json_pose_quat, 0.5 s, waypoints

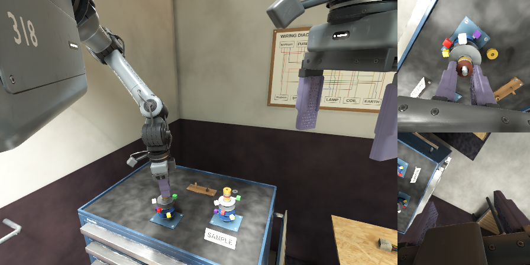R 386 -64 455, 0 0 -100, 0 -100 0, 94. L 220 380 121, 9 -1 -100, 24 97 1, 25. Base. Camera 149 -244 542, 28 90 -33, 95 -31 -3
{"right": {"position": [0.386, -0.064, 0.455], "rotation": [0.000, -1.000, 0.000, 0.000], "gripper": 0.094}, "left": {"position": [0.220, 0.380, 0.121], "rotation": [0.044, 0.123, 0.991, -0.002], "gripper": 0.025}, "base": [0.000, 0.000, 0.000]}

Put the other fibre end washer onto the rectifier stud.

{"right": {"position": [0.387, -0.064, 0.455]}, "left": {"position": [0.221, 0.380, 0.118], "rotation": [0.001, 0.114, 0.993, 0.001], "gripper": 0.000}}
